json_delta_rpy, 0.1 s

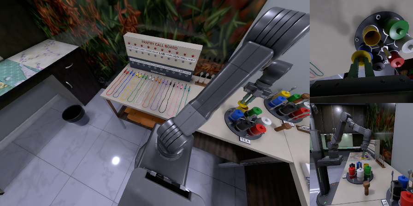R 459 -368 159, -25 6 -97, -21 -98 0, 14. Base. Camera -102 24 699, 53 21 -82, 37 -93 0

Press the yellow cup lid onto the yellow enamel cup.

{"arm": {"position": {"x": 8.3, "y": -15.2, "z": -2.1}, "grip": 0.08}}
